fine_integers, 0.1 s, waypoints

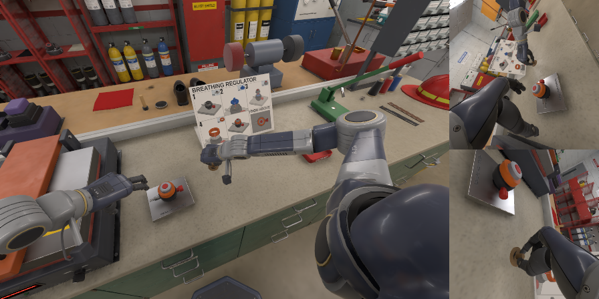R 555 -156 64, 33 -21 -92, 55 84 1, 1, tips 15 34 124, 16 56 125, 6 44 68, -10 40 60, -21 40 54. L 436 136 183, 34 0 -94, -42 90 -15, 85, tips 15 4 125, 24 -97 125, 6 -96 126, -10 -40 66, -21 -39 60. Base. Head -22 47. Camera 108 -29 654, 63 -26 -73, -38 -93 0
55462,-15611,6427,7877,26366,-1458,92,1466,3405,12391,1599,5636,12535,644,4359,6785,-967,3999,5994,-2122,3988,5445,43621,13633,18250,-6368,27310,-1108,8512,1515,359,12454,2361,-9665,12530,642,-9642,12569,-982,-4002,6591,-2118,-3940,5980,0,0,0,-3851,8215

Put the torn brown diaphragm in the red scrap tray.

54135,-21548,8427,9241,25967,-1756,0,1587,4756,11974,1829,4225,11971,646,4364,6411,-969,4100,5757,-2133,4119,5189,43589,13558,18289,-6363,27303,-1105,8463,1518,248,12455,2356,-9661,12533,595,-9664,12562,-1033,-4062,6558,-2089,-3943,5983,-17,-21,0,-3762,8171
